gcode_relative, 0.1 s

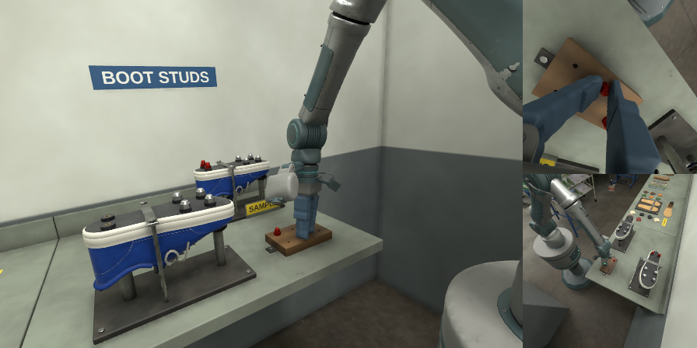R 497 -50 35, -4 13 -99, -25 96 14, 14. Camera 88 420 353, 74 -63 -25, -66 -75 -7

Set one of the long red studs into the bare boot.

G91 G1 X0.5 Y0.9 Z13.8 A0.1 B0.0 C3.1 S9.7
